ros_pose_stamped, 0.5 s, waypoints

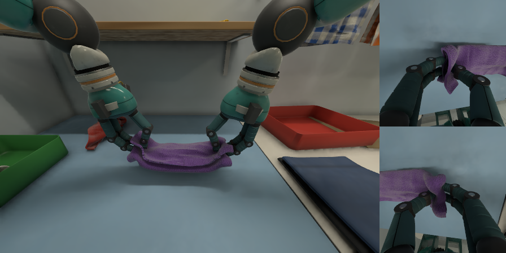R 446 -87 95, 11 17 -98, -4 -98 -18, 8, tips 0 -21 146, 12 4 147, -12 5 147. L 457 134 98, 10 -18 -98, -4 -98 17, 5, tips 0 19 146, 12 -3 147, -12 -4 146. Base. Head 0 29. Camera 199 0 289, 88 0 -48, 0 -100 0
right_pose: {position: {x: 0.4461, y: -0.0875, z: 0.0951}, orientation: {x: -0.994, y: 0.023, z: -0.053, w: 0.088}}
right_gripper: {position: 0.0084}
right_thumb: {thumb_x: 0.0000, thumb_y: -0.0207, thumb_z: 0.1460}
right_index: {index_x: 0.0115, index_y: 0.0041, index_z: 0.1472}
right_middle: {middle_x: -0.0115, middle_y: 0.0054, middle_z: 0.1468}
left_pose: {position: {x: 0.4567, y: 0.1344, z: 0.0976}, orientation: {x: 0.995, y: -0.013, z: 0.054, w: 0.089}}
left_gripper: {position: 0.0053}
left_thumb: {thumb_x: 0.0000, thumb_y: 0.0186, thumb_z: 0.1458}
left_index: {index_x: 0.0115, index_y: -0.0031, index_z: 0.1468}
left_middle: {middle_x: -0.0115, middle_y: -0.0043, middle_z: 0.1463}
base: {forward: 0.0000, left: 0.0000, turn_left: 0.000}
head: {pan: -0.001, tilt: 0.501}

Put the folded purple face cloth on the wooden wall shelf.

right_pose: {position: {x: 0.4702, y: -0.1232, z: 0.2796}, orientation: {x: -0.988, y: 0.011, z: -0.119, w: 0.099}}
right_gripper: {position: 0.0000}
right_thumb: {thumb_x: 0.0000, thumb_y: -0.0111, thumb_z: 0.1425}
right_index: {index_x: 0.0115, index_y: -0.0034, index_z: 0.1439}
right_middle: {middle_x: -0.0115, middle_y: 0.0000, middle_z: 0.1446}
left_pose: {position: {x: 0.4725, y: 0.1010, z: 0.2826}, orientation: {x: 0.987, y: 0.012, z: 0.124, w: 0.101}}
left_gripper: {position: 0.0000}
left_thumb: {thumb_x: 0.0000, thumb_y: 0.0102, thumb_z: 0.1426}
left_index: {index_x: 0.0115, index_y: 0.0024, index_z: 0.1444}
left_middle: {middle_x: -0.0115, middle_y: 0.0005, middle_z: 0.1441}
base: {forward: -0.0001, left: 0.0001, turn_left: 0.000}
head: {pan: 0.000, tilt: 0.502}
